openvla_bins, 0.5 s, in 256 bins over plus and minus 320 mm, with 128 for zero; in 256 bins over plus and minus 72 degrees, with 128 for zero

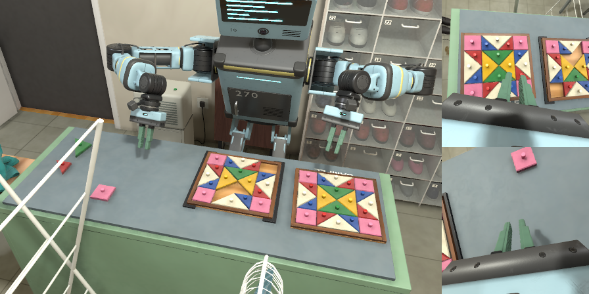R -261 -6 1283, -17 98 14, -94 -20 26, 16. L 338 5 1140, -27 96 10, -89 -29 36, 15. Base. Camera 858, 1 -80 -60

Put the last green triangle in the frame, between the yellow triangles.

77 118 141 128 165 156 37 128 128 128 128 128 128 36 128 128 128
